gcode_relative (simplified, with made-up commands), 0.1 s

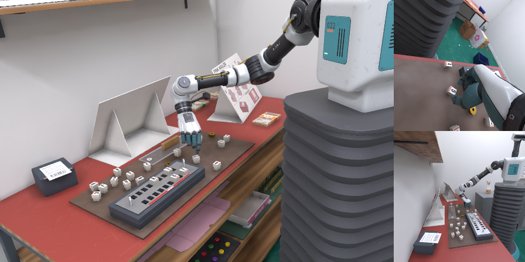R 331 -409 74, 1 0 -100, 3 100 0, 18, tips 15 24 124, 15 70 125, 6 44 74, -10 40 66, -21 39 60. Base. Camera 656 676 637, -27 -88 -40, -94 33 -7

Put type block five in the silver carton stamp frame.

G91 G1 X-0.2 Y1.0 Z-7.8 A0.0 B0.0 C0.0 S17.7
